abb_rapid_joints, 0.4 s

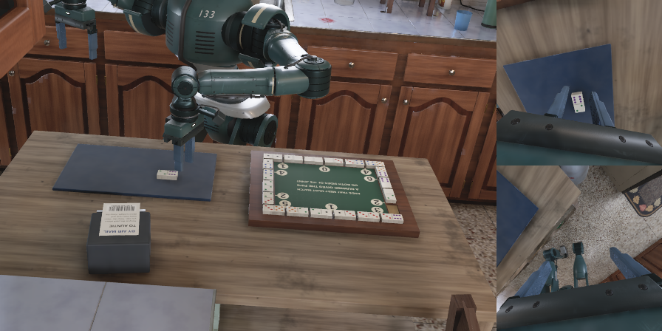R joints 120 53 -96 118 -65 97 -114, 364 -203 1062, 0 0 -100, 0 -100 0, 110. L joints 93 55 -94 104 -89 88 149, 454 256 912, 0 1 -100, 99 15 0, 39. Torso joints 348. Base. Camera 1454 1059 1647, -74 -46 -50, -56 83 7
T_ROB_R: MoveAbsJ [120.5,53.2,-96.3,118.2,-65.4,97.4,-114.4], vmax, fine, tool0;
T_ROB_R: g_MoveTo 110.0;
T_ROB_L: MoveAbsJ [92.7,54.7,-94.1,104.5,-89.2,88.2,148.6], vmax, fine, tool0;
T_ROB_L: g_MoveTo 38.9;
Set_torso [348.4];
Set_base [0.0,0.0,0.0];

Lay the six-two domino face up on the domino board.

T_ROB_R: MoveAbsJ [120.5,53.2,-96.3,118.3,-65.3,97.3,-114.3], vmax, fine, tool0;
T_ROB_L: MoveAbsJ [90.6,47.4,-94.1,101.1,-90.4,86.3,168.3], vmax, fine, tool0;
